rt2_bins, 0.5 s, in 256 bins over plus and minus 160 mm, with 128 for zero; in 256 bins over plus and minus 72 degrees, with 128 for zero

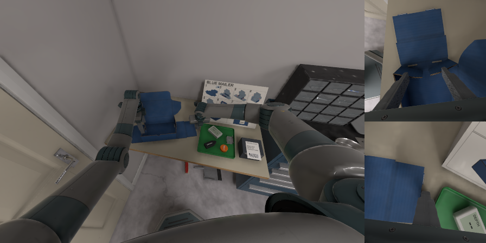R 688 -249 15, 26 -5 -97, -9 -100 2, 0. L 725 127 81, 1 0 -100, 100 -10 1, 82. Base. Head -12 50. Camera 128 -18 795, 63 -13 -77, -21 -98 0

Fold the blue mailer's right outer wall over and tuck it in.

0 128 133 148 128 128 128 255 128 128 128 128 128 128 91 128 128 128 128 128
